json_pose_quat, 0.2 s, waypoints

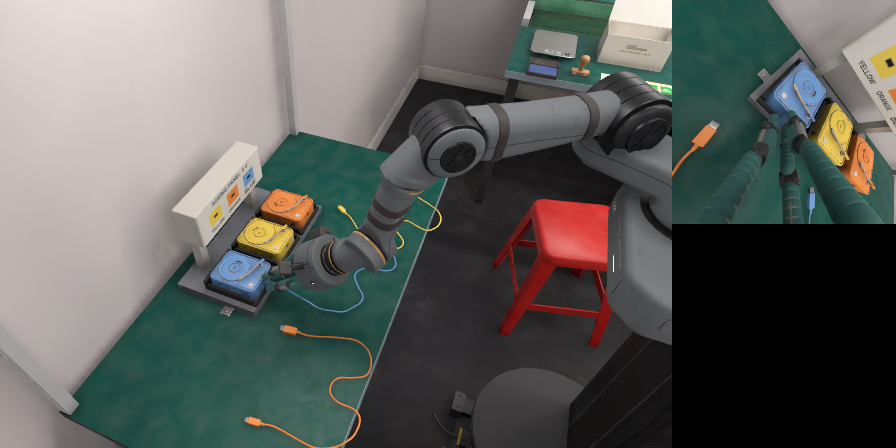R 743 165 64, 73 2 -68, 68 1 73, 15. Camera 373 676 880, 27 -64 -72, -92 -39 -1
{"arm": {"position": [0.743, 0.165, 0.064], "rotation": [0.278, 0.643, 0.653, 0.286], "gripper": 0.015}}

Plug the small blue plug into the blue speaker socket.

{"arm": {"rotation": [0.278, 0.644, 0.654, 0.284], "gripper": 0.000}}
